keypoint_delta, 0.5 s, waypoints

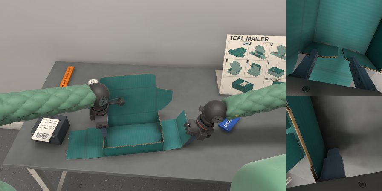R 176 909 578, -42 90 -5, 90 43 10, 0. L -175 847 611, -1 100 3, 13 4 -99, 63. Base. Camera 933, -1 73 68, 100 1 0

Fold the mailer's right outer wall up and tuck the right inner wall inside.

R445426500476498486591528499 L498511500503500491502502500 B500500500
